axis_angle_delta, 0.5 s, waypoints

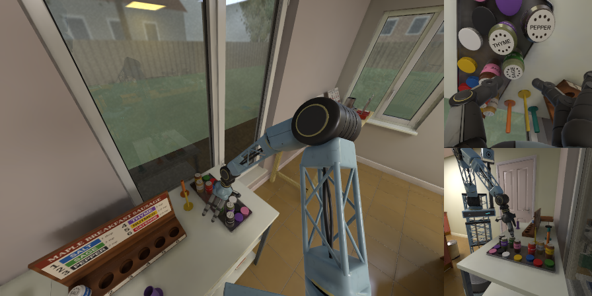R 579 336 136, 3 25 -97, -96 27 4, 59, tips 0 -42 175, 30 125 157, 0 40 178, -30 124 158. Base. Camera 27 219 928, 81 14 -57, 17 -99 0

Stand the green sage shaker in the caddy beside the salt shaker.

position: 0.9 -0.7 -1.2; rotation: -0.58 -0.63 -0.52 0.3; gripper: 5.9; thumb: 0.0 0.0 0.0; middle: 0.0 0.0 0.0; ring: 0.0 0.2 -0.1
base: 0.0 0.0 0.0
